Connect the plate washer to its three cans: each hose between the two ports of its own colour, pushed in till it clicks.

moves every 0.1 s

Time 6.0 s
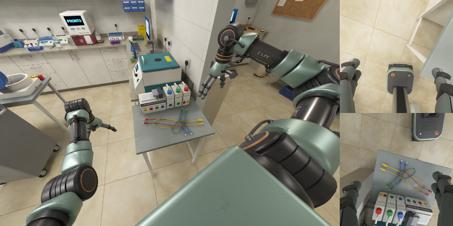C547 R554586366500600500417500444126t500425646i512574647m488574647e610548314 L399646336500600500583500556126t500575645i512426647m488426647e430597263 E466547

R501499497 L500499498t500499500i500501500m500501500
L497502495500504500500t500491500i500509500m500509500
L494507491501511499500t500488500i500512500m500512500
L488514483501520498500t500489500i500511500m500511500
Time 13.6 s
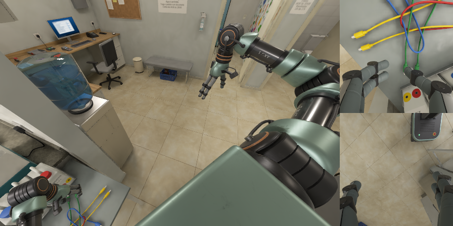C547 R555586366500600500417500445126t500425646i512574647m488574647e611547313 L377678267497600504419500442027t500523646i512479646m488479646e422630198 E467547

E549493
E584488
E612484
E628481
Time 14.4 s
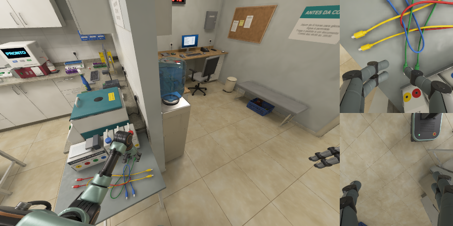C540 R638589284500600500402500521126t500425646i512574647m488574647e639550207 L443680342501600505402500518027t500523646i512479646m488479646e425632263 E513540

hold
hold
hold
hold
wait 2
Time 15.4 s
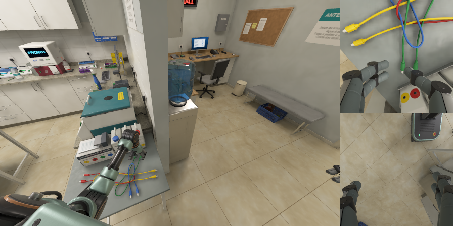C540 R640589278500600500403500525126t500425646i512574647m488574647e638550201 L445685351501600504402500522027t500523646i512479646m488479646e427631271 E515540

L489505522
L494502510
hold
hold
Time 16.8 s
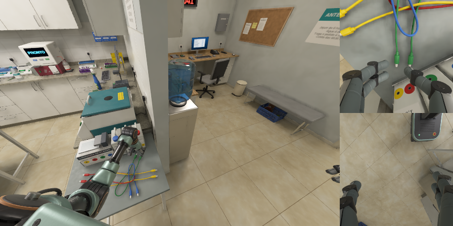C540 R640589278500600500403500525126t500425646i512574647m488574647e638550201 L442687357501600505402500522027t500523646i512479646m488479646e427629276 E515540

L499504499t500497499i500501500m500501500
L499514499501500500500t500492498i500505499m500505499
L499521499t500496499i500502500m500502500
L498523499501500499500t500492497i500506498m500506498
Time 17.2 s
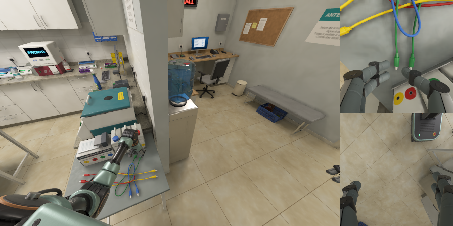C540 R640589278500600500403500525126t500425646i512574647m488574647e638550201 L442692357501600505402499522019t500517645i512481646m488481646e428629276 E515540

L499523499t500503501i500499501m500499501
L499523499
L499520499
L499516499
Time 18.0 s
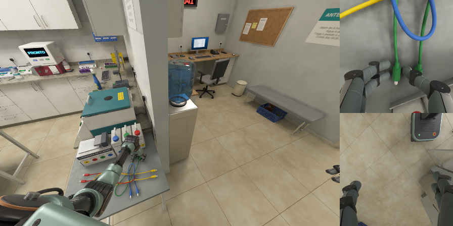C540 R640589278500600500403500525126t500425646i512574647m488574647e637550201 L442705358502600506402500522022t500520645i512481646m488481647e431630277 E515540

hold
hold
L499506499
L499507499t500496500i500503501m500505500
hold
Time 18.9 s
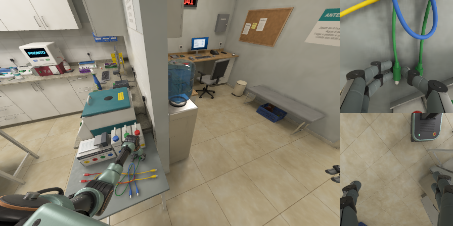C540 R640590278500600500403500525126t500425646i512574647m488574647e637550201 L442706358501600506402500522013t500516645i512485646m488487647e431629278 E515540

Lt500501500i500504501m500500499
Li500504500m500500499
Li500504500
Li500504500
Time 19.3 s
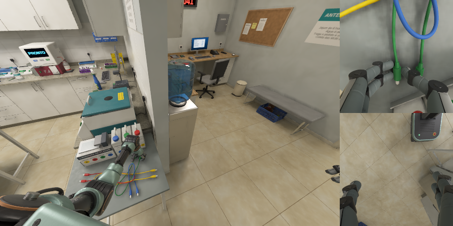C540 R640590278500600500403500525126t500425646i512574647m488574647e637550202 L442706358502600506402500522012t500517645i512487646m488487647e431629278 E515540

hold
L497507498t500501501i500503501
Li500503501
Li500498501
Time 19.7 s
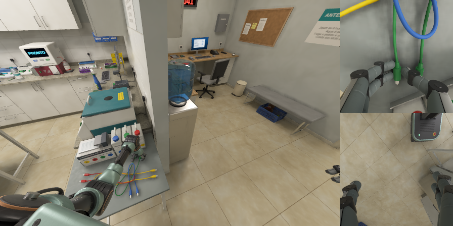C540 R640590278500600500403500525126t500425646i512574647m488574647e637550202 L442706359502600506402500522011t500517645i512490646m488487647e431629279 E515540

Lt500486494i500509496m500511495
Lt500472485i500520490m500522489
L498505497t500463476i500528484m500530484
L499495497t500465477
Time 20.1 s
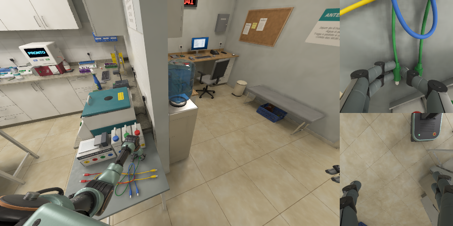C540 R640589278500600500403500525126t500425646i512574647m488574647e637549201 L442706358501600506402500522006t500514644i512491645m488490645e431629278 E515540

L497482496m500528484
L488464495500497500500m500529484
L476456491500493500500
L461462485500489500500
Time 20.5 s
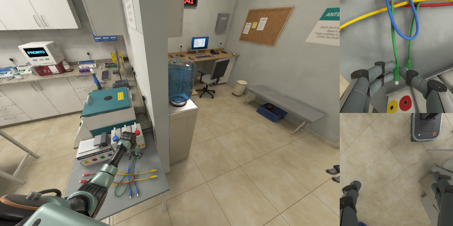C540 R640589278500600500403500525126t500425646i512574647m488574647e637550200 L437693355501600506401500517005t500513643i512491645m488489646e423629273 E515540

L448475481499486500500
L441488479499484499500
L441497479499483499500
L441500479499483500500
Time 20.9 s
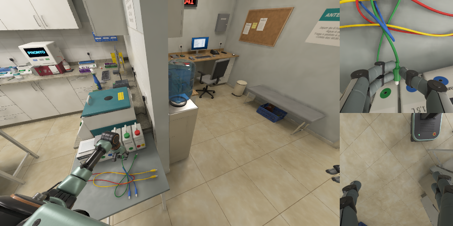C540 R640589278500600500403500525126t500425646i512574647m488574647e638550201 L415687347500600505400500494005t500513643i512491645m488489646e401621266 E515540

L441500479499483500500
L441500479499484500500
L445501481499485500500
L458508488499488500500
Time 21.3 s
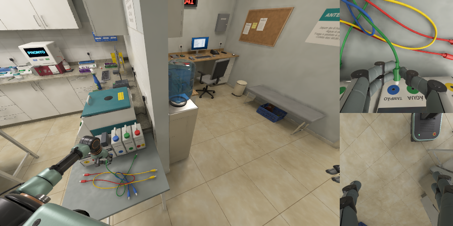C540 R640589278500600500403500525126t500425646i512574647m488574647e638550201 L390687339499600504404500471005t500513643i512491645m488489646e383606261 E515540

L471516496500492500500
L484518503
L493515507
L498509505
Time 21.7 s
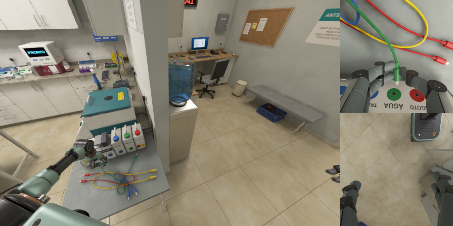C540 R640589278500600500403500525126t500425646i512574647m488574647e638549201 L382694339499600503407500464005t500513643i512491645m488489646e385608263 E515540

L500503501500500500500
hold
hold
hold
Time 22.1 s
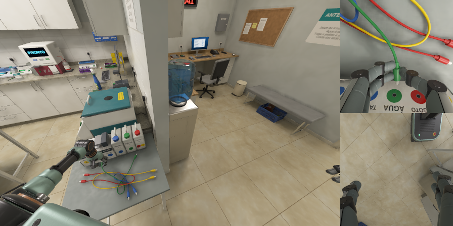C540 R640589278500600500403500525126t500425646i512574647m488574647e638550201 L382695340499600503407500464005t500513643i512491645m488489646e386609263 E515540

L499499504500502500500
L498498508500503500500
L498498510500504500500
L497499510501504500500
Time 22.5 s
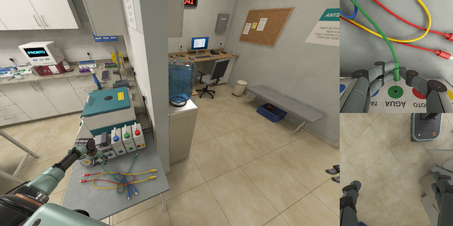C540 R640589278500600500403500525126t500425646i512574647m488574647e638550201 L381695343499600503405500467005t500513643i512491645m488489646e388610266 E515540

L497499509
L496499507
L496499507
L497499507
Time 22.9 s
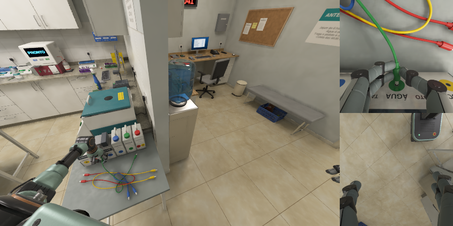C540 R640589278500600500403500525126t500425646i512574647m488574647e638550201 L380695347499600504405500469005t500513643i512491645m488489646e390611269 E515540

L497499507
L497499507
L497499507
L497499506
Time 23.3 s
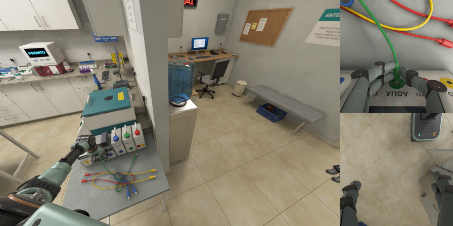C540 R640589278500600500403500525126t500425646i512574647m488574647e637550202 L379695349499600503405500469005t500512643i512491645m488489646e391612273 E515540

hold
R498499501
hold
hold
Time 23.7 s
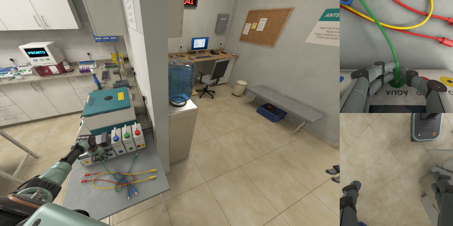C540 R640589278500600500403500525126t500425646i512574647m488574647e638550201 L379695349499600503405500469005t500512643i512491645m488489646e392612273 E515540

hold
L497499506
L496499509
L495498511
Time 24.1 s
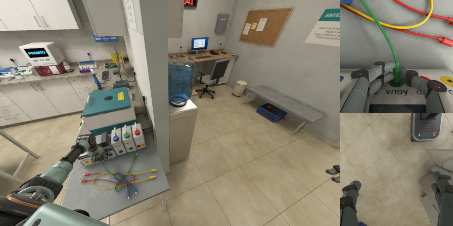C540 R640590278500600500403500525126t500425646i512574647m488574647e637550202 L378695350500600503405500469005t500512643i512491645m488489646e392612274 E515540

L494498513
L494499515
L493499517
L493499517
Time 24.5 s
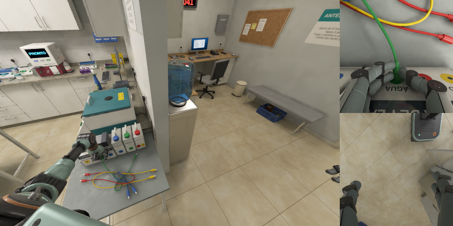C540 R640590278500600500403500525126t500425646i512574647m488574647e637550203 L377695352500600502405500469005t500512643i512491645m488489646e393612278 E515540

L494499513
L496499509
L498499505
L499499501
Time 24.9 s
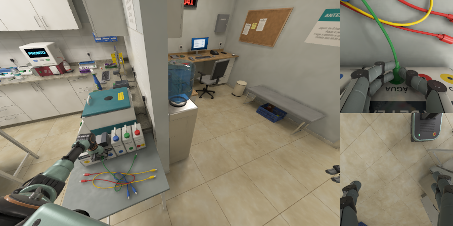C540 R640589278500600500403500525126t500425646i512574647m488574647e638550202 L378695351499600503405500469005t500512643i512491645m488489646e393612276 E515540

L501499498
L501499498
hold
hold
L500499499t500468479
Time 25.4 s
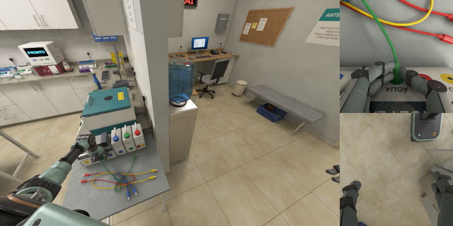C540 R640589278500600500403500525126t500425646i512574647m488574647e638550201 L378695349499600504405500469005t500512643i512491645m488489646e392612272 E515540

L500499500t500476487i500519490m500521489
Lt500493498i500503498m500505497
Lt500507502i500491501m500493500
Lt500509502i500489501m500491500
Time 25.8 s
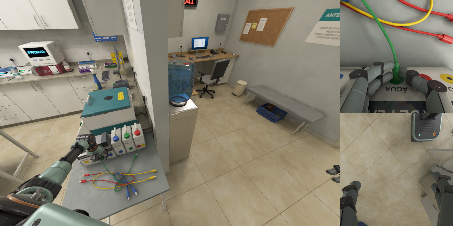C540 R640589278500600500403500525126t500425646i512574647m488574647e638550201 L378695350499600504405500469011t500515644i512487645m488486646e392612273 E515540

Lt500509502i500489501m500491500
Li500494501m500495501
Lt500501501i500499501m500499501
Li500501500
L499499498t500499500m500501500
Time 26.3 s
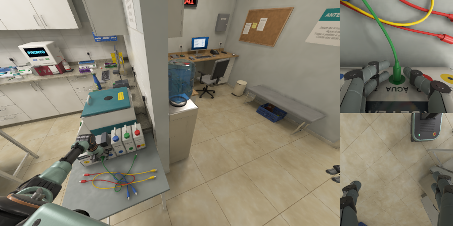C540 R640589278500600500403500525126t500425646i512574647m488574647e638550201 L378695350499600504405500469024t500521646i512480647m488480647e392612273 E515540

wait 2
L500499499
hold
L501494496t500502500i500498500m500498500
L503485490
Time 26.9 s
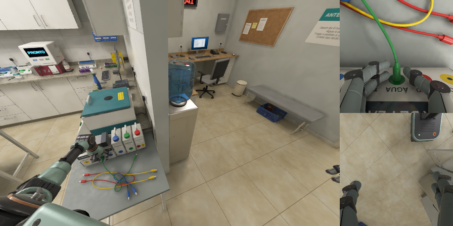C540 R640589278500600500403500525126t500425646i512574647m488574647e638550201 L379694349499600504405500469024t500521646i512480646m488480647e391611272 E515540

L505481488500498500500
L506482490500493500500
L511487489500482500500
L517494485500470500500
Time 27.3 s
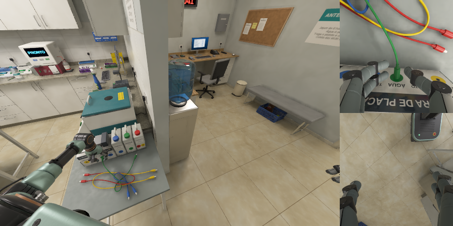C540 R640589278500600500403500525126t500425646i512574647m488574647e638550201 L382687345498600504409500458027t500523646i512479646m488479647e385607266 E515540

L523498480500461500500
L526499478500457500500
L526500478500456499500
L526500478500455499500
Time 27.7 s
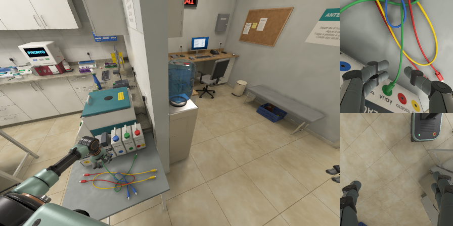C540 R640589278500600500403500525126t500425646i512574647m488574647e638550201 L392687336496600503449500414027t500523646i512479646m488479647e382606259 E515540

L526500477500454500500
L526499477500455500500
L526499477500455500500
L526499478499455499500
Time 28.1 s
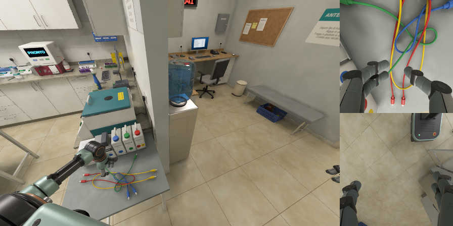C540 R640589278500600500403500525126t500425646i512574647m488574647e638550201 L403687327495600500512501401027t500523646i512479646m488479647e383608254 E515540

L526500478500455499500
L526500477500454500500
L525499478500456500500
L526499478500455500500
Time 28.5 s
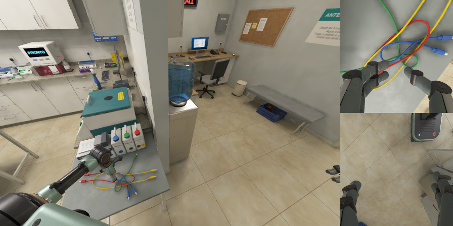C540 R640589278500600500403500525126t500425646i512574647m488574647e638550201 L415687318496600497570501429027t500523646i512479646m488478647e386612248 E515540

L526499478499454500500
L525500478499455500500
L525500478500455500500
L526500477500455500500
